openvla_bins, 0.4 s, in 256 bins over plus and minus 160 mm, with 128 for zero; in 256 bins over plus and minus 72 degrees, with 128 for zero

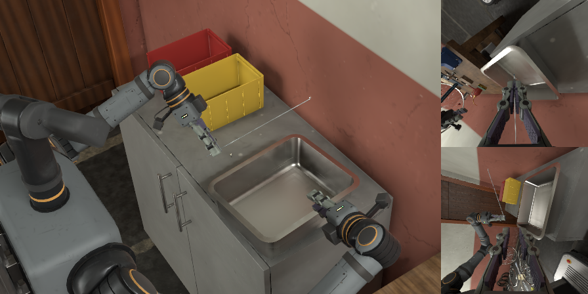R 208 118 1459, -36 -28 89, 43 80 42, 20. L -15 4 1727, 55 79 27, 14 -41 90, 0. Camera 1382, -8 -73 -68

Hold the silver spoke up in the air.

71 134 138 140 117 132 48 156 154 59 103 119 124 1
